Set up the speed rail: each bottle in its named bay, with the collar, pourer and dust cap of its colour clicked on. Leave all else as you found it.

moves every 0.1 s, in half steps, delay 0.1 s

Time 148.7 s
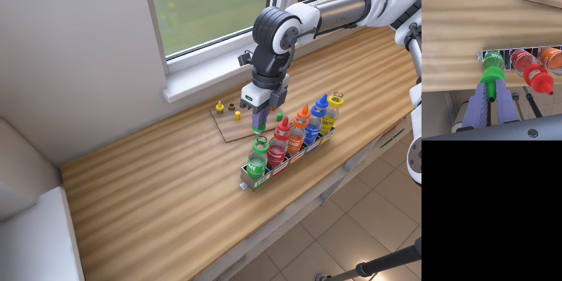C549 R523598348500600500574500567013e607544381

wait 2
R509504492
R516508484
R515516482
R512526486
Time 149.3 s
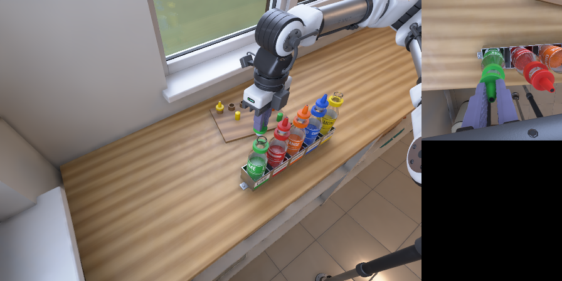C549 R525599346500600500574500567013e608544381

R506532492
R501534498
R500532500
R500528500
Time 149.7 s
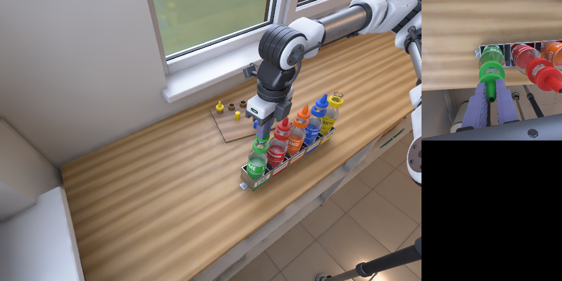C549 R526606344500600500574500567013e608547382

R500526500
R500532500
R500534500
R500532500
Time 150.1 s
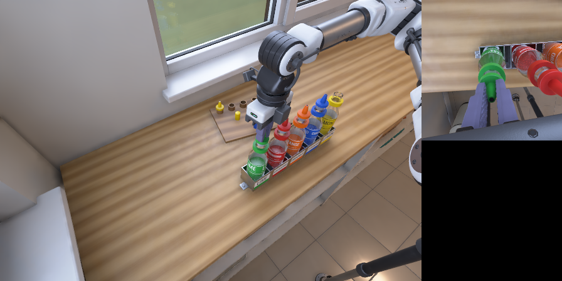C549 R526607344500600501574499567013e607547382

R500524500
R500514500
R500502500
R500494500
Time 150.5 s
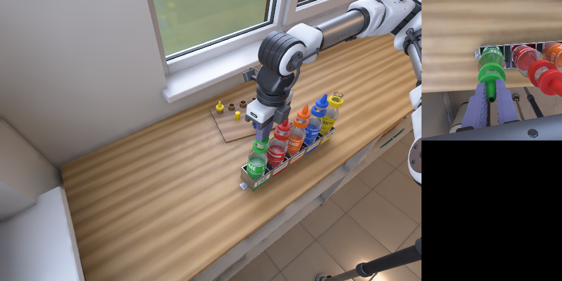C549 R526607344500600501574499567013e608547382

R500492500
hold
hold
hold
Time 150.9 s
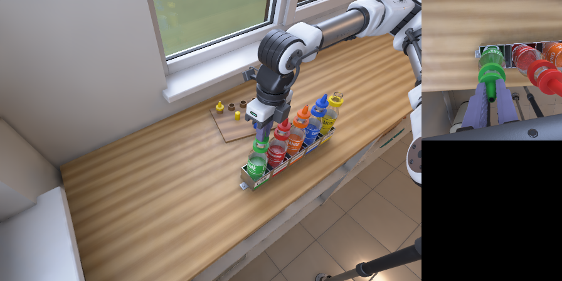C549 R527606344500600500574500567013e608547382

R500500500
R500504500500500500514
hold
hold
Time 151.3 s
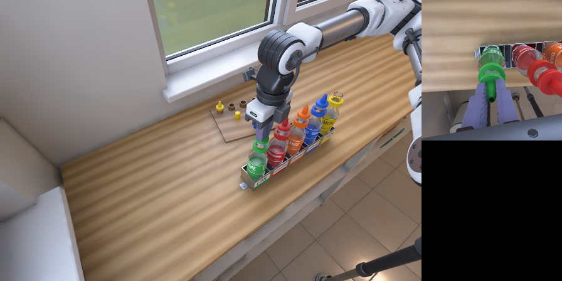C549 R526607344500600500574499567013e608547382

R500500500
hold
hold
hold
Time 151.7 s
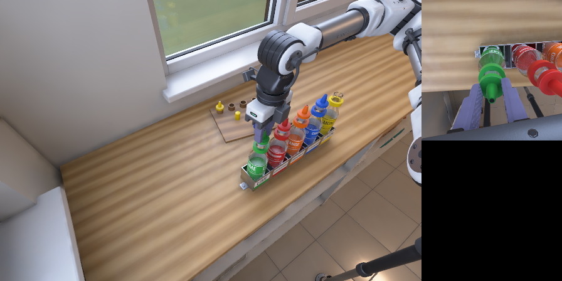C549 R526607344500600500574500567027e608547382

hold
R500484500
R500468500
R498458509
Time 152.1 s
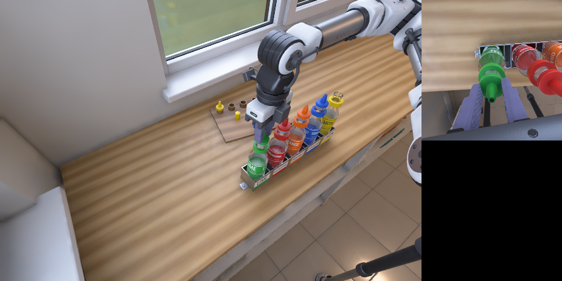C549 R526604344500600500574500567027e608546382

R493460520
R486490545
R479522569
R474546588
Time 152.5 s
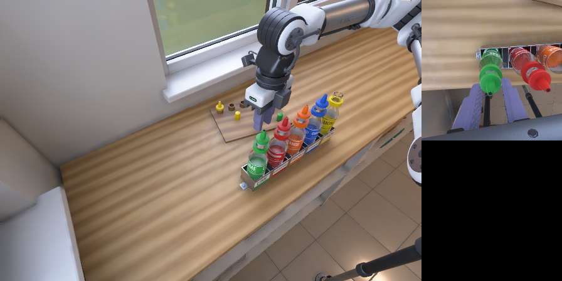C549 R525600351500600500574500567027e609547382

R470552595
R471552598502500501500
R471552598
R471554598
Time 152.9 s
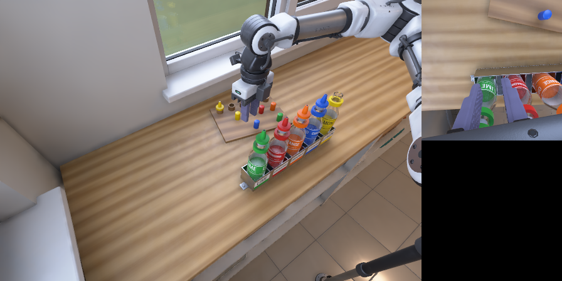C549 R519610370500600500574500567027e607555384

R471554598
R471552598
R471552598
R471552598503500500500
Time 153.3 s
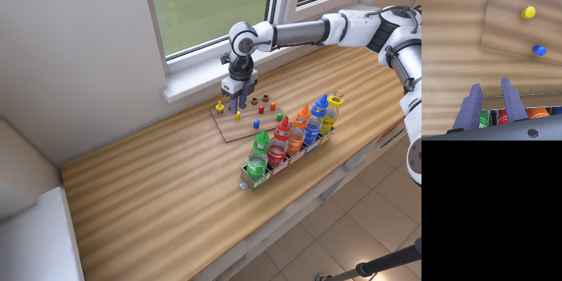C549 R513621390500600499574500567027e602561386

R469554599
R468554598
R469552599
R470550595
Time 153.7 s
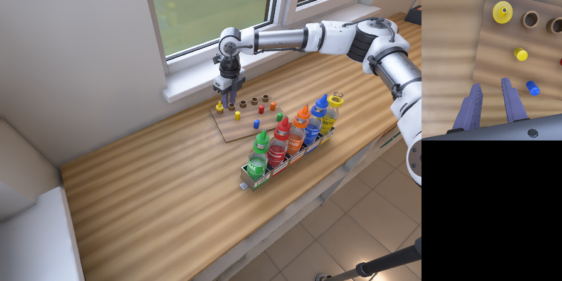C549 R507632411500600499574500567027e591568387

R471546591
R478538570
R486524545
R492512522
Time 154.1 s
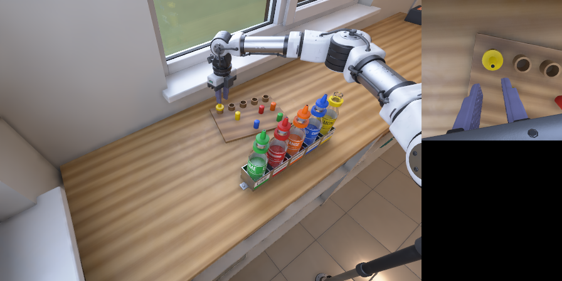C549 R502640427500600499574500567027e581573387

hold
hold
hold
hold
R496506502
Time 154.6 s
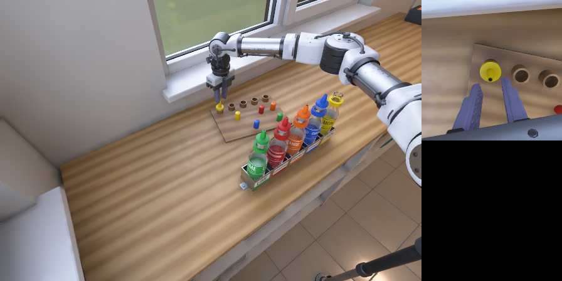C549 R502641429500600500574500567027e580573386

R493518505
R493534505
R496544505
R499540502
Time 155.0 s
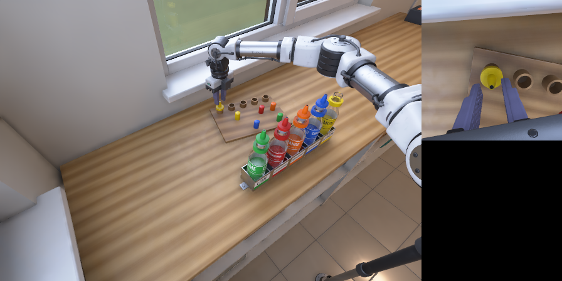C549 R500647430500600500574500567027e578577386

R499528502500500500473
R500514500
R500506500
hold
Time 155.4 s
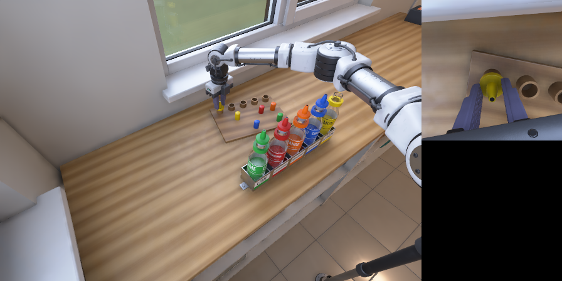C549 R500651430500600500574500567015e577579386

hold
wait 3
R500484500
R500464500
R501436498
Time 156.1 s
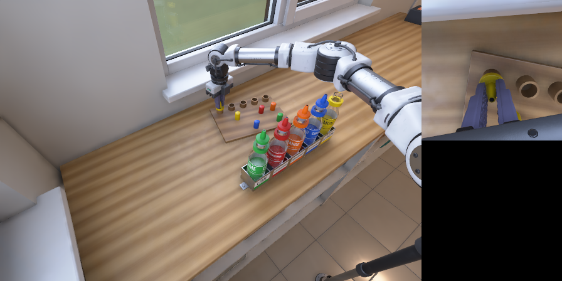C549 R500649430500600500574500567013e578577386

R505420497
R530422489
R555438478
R580450470
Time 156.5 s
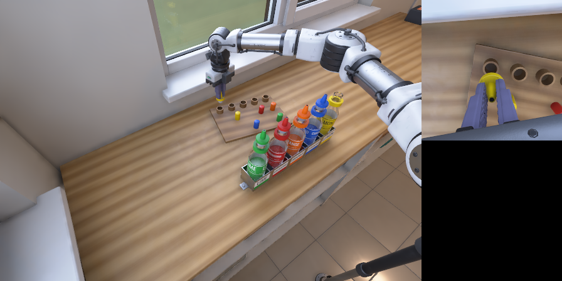C549 R504634428500600500574500567013e586569387

R590452463
R594452461
R596452460
R597454461
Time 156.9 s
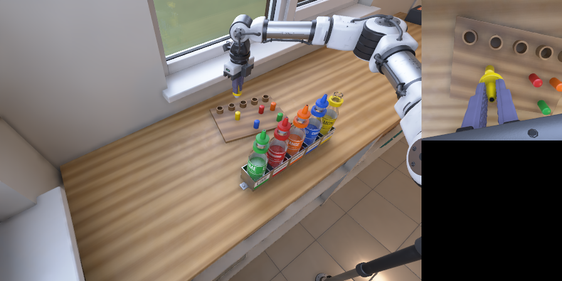C549 R522624421500600501574500567013e608562385

R596454460
R597454461
R597456461
R599458460e594486453
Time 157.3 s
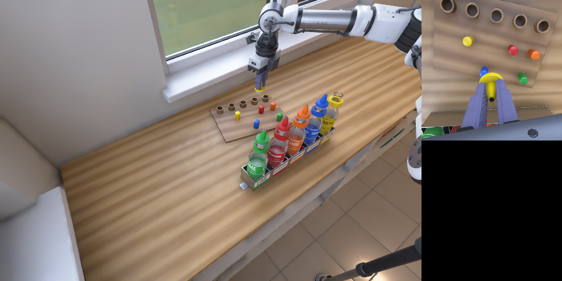C549 R542615412500600501574499567013e628556377

R599460460
R600462461
R600464461
R601466459
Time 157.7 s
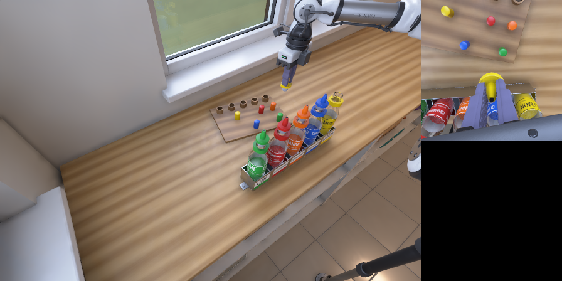C549 R563606404500600501574499567013e647554365

R601468459
R600472461
R595474464
R573480472499502502500
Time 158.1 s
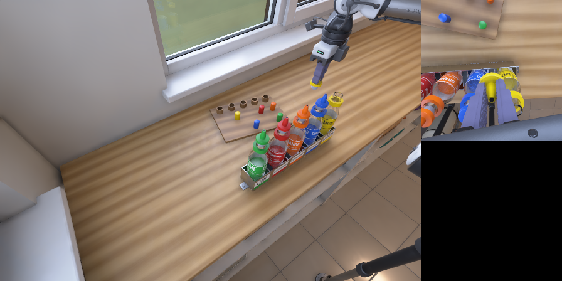C549 R583600395500600501574499567013e662553349

R548488480
R522496489
R507498498
hold
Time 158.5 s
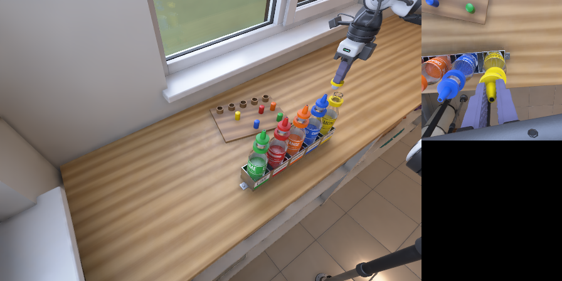C549 R592598392500600500575500567013e666553343

hold
hold
R509504492
R516508484
R517518483
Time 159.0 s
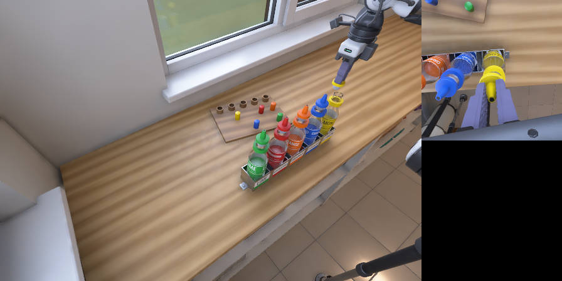C549 R594599390500600500575500567013e668554341

R513526487
R506532492
R501534498
R500532500
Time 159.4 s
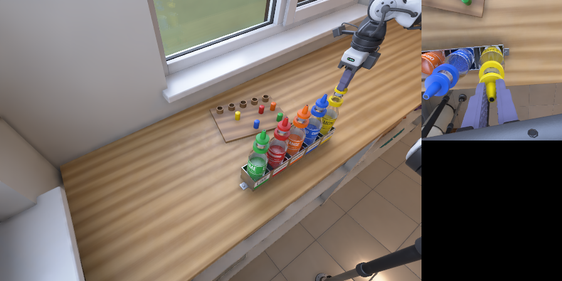C549 R595605388500600500575500567013e669558339

R500530500
R500526500
R500534500
R500534500
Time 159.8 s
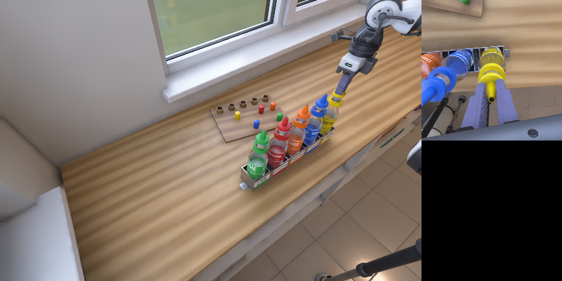C549 R595607389500600501575500567013e669559339

hold
R500524500
R500514500
R500504500
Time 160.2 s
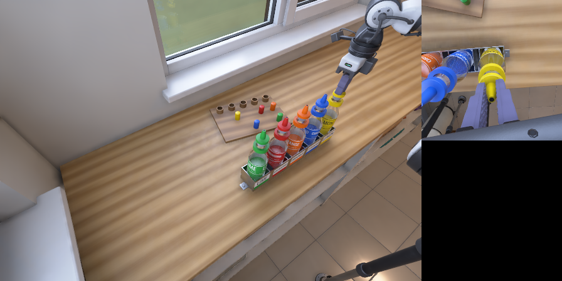C549 R595607389500600501575500567013e669559339

R500494500
R500492500
hold
hold
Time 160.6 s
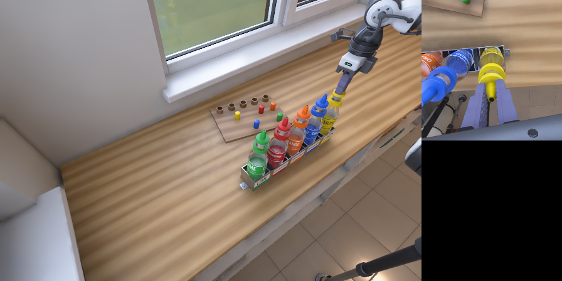C549 R595606389500600500575500567013e669558339

hold
R500500500
R501504498500500500514
R501504498
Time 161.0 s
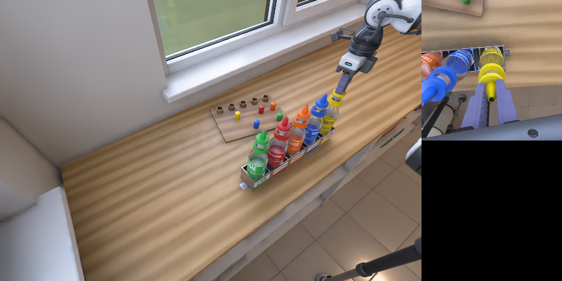C549 R595606389500600500575500567013e669559339

hold
hold
hold
hold
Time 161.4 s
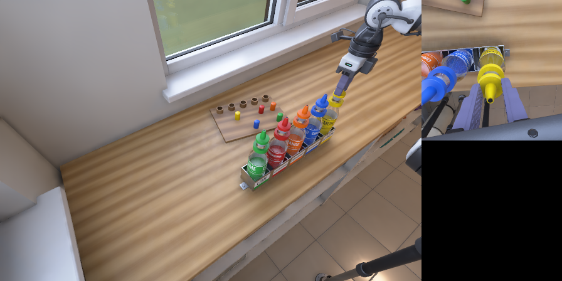C549 R595607388500600500575500567027e670559339

hold
hold
R500486500
R499470502500500500505
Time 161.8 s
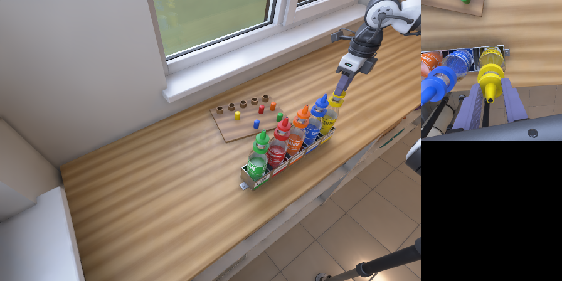C549 R595606388500600500575500567027e669558339

R496458505
R491462511
R480492525
R465526539
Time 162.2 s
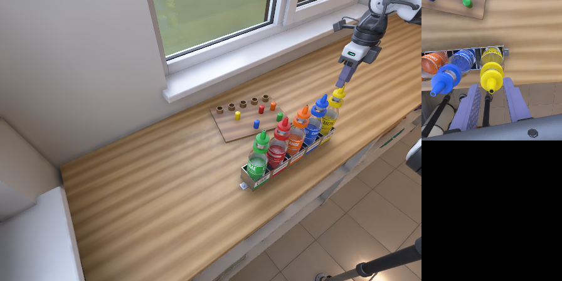C549 R593599391500600500575500567032e667555342

R454554553
R446566562
R445570563
R445572563
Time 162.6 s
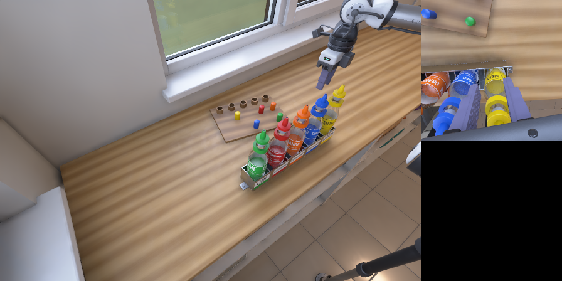C549 R583612403500600499575501567032e659560355

R445572563
R443572565
R443570565
R445570563501498498500
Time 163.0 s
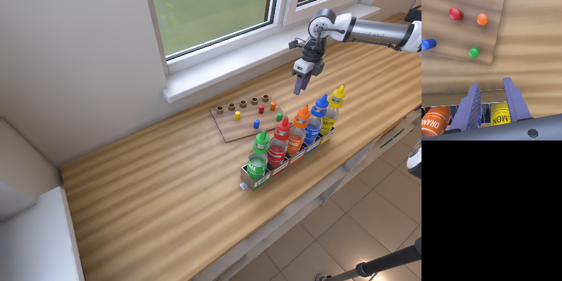C549 R572626416500600499575501567032e647567367

R446568562
R450564557
R462550546
R476534529
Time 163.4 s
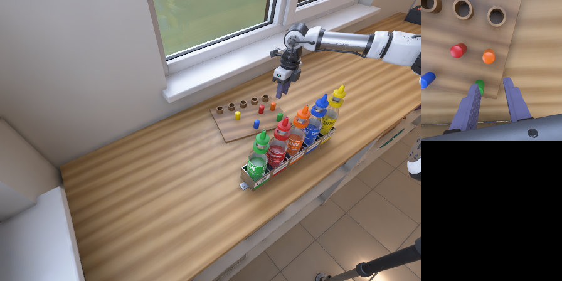C549 R562639428500600499574500567032e634573376

R489514517
R496504505
hold
hold
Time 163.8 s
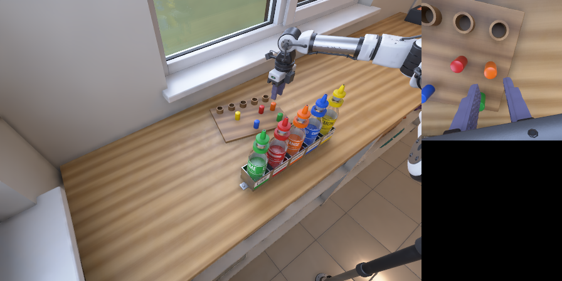C549 R560641430500600500574500567032e632574377

hold
R496516505
R492532506
R493554505
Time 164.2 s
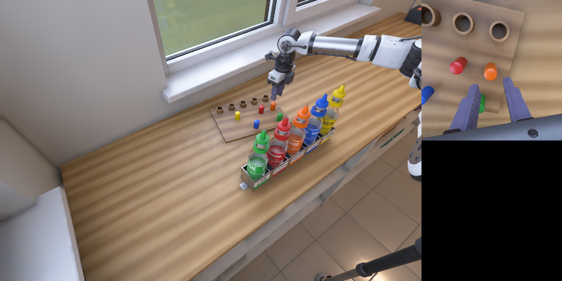C549 R559644430500600500574500567032e631576377

R497566503
R500562500
R500546500502500501468
R500526500
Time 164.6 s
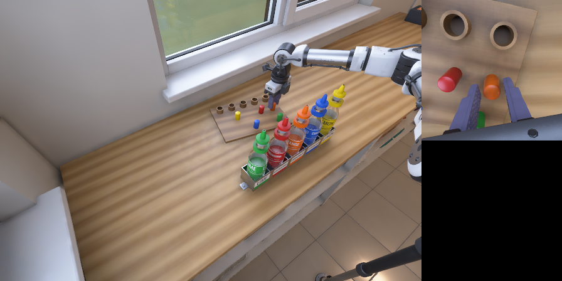C549 R559656431500600500574500567032e629581377

hold
hold
R500500500
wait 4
R500482500
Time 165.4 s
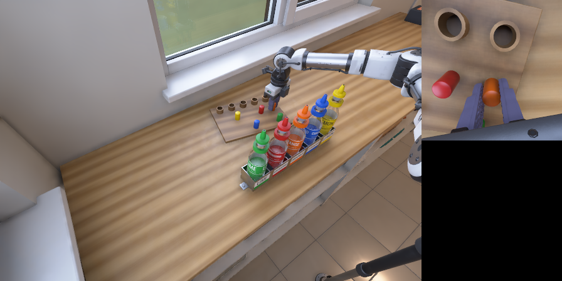C549 R559657431499600500574500567021e629582377

R500460500
R500428497
R499410486
R499406460
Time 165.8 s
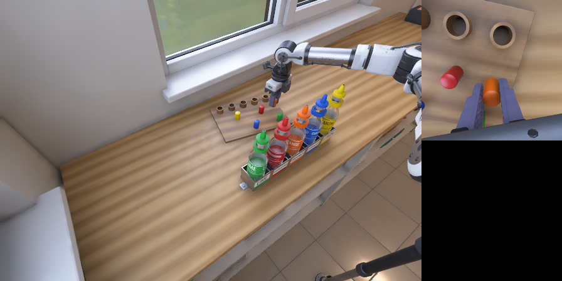C549 R559647430499600501574500567021e631575377

R501416430
R500424412e539464478
R500428406e538468477
R500430406e532466477
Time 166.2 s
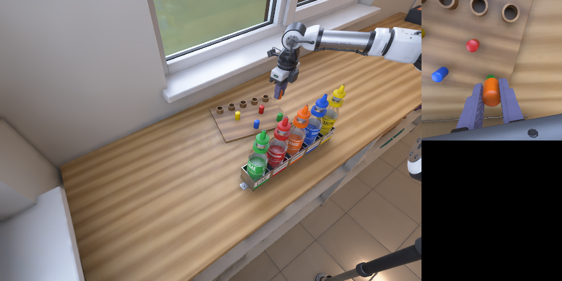C549 R559629416500600501574500567021e639567373

R500430406e529464477
R498428405
R498428405497502500500
R500430406
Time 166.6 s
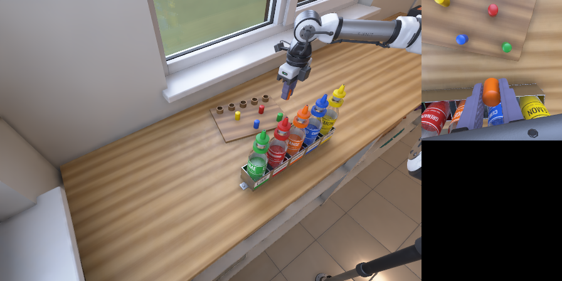C549 R559615396500600501574499567021e645559368

R500430406
R500430406
R498434412
R499448432
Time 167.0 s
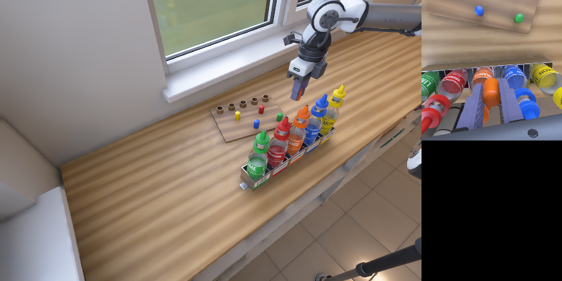C549 R559600377500600501575499567021e647551364

R499466455
R499484479
hold
hold
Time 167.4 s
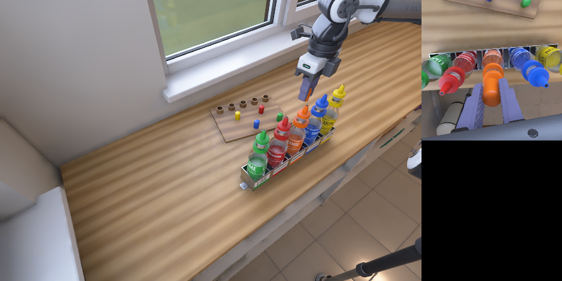C549 R559594369500600500575500567021e647548363

hold
hold
R506506492
R513512485
R512522486
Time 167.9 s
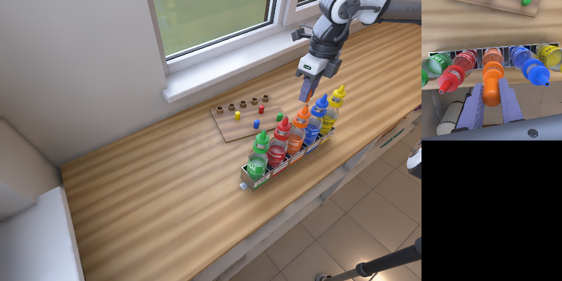C549 R560596368500600500575500567021e649549362

R506530492
R503534497
R501534498
R500532500
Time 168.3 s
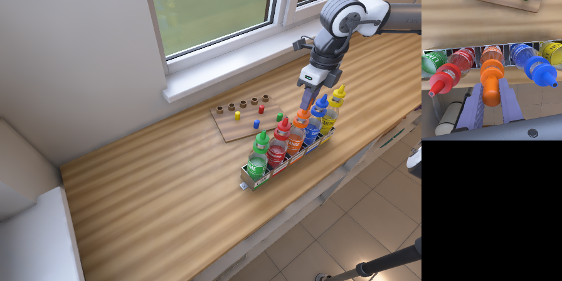C549 R561602367500600500575500567021e650552362

R500530500
R500528500
R500528500
R500530500
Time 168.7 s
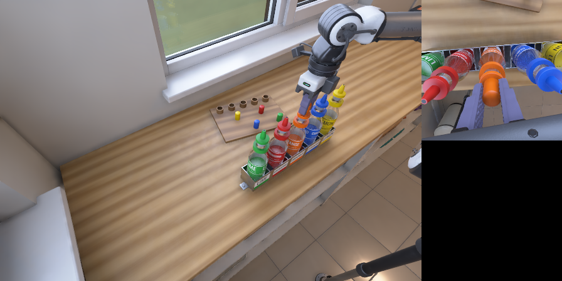C549 R561605366500600501575499566021e650554362

R500528500
R500520500
R500512500
R500504500
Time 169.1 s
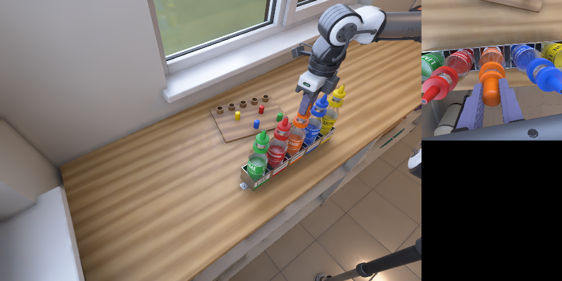C549 R561605366500600501575499566021e650554362

R500496500
R500494500
hold
hold
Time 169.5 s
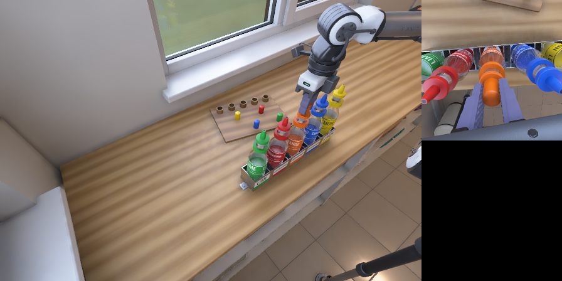C549 R561605367500600500575500567021e650554362

hold
R500500500
R500504500500500500511
R500504500
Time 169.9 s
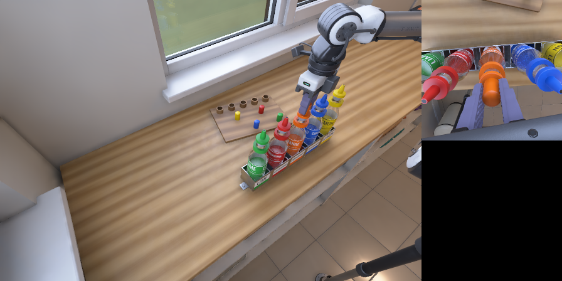C549 R561605367500600500575500567021e650554362

hold
hold
hold
hold
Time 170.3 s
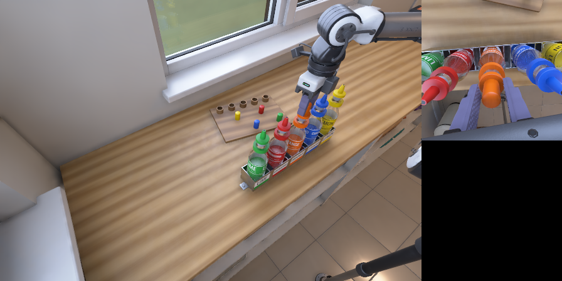C549 R561605367500600500575500567032e650554362

R500484500
R499466502
R494456508e493472499
R489462519
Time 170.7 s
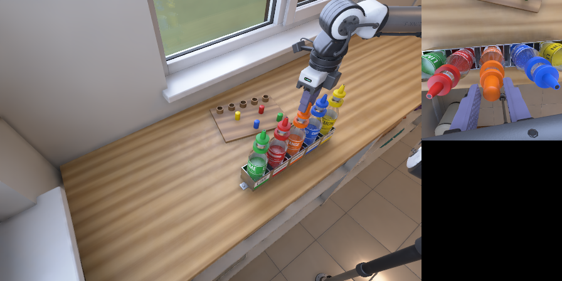C549 R560599367500600500575500567032e650551362

R475492542
R462526562
R453556573
R454574574
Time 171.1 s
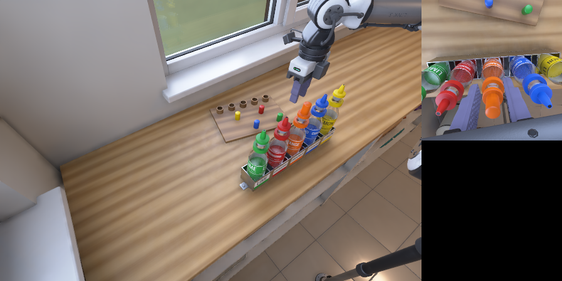C549 R553603378500600500575500567032e642552368

R458586569
R460590563
R464594559
R465598557
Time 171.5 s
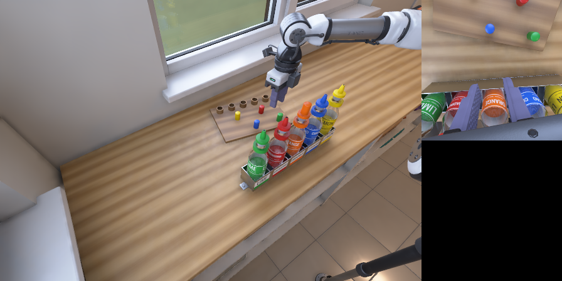C549 R545620392500600499575500567032e633561376

R467598553
R469592550
R476572538
R484548526
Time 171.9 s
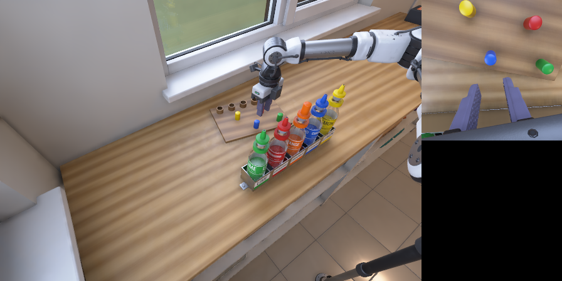C549 R539638402500600499575500566032e625570380

R493522512
hold
hold
hold
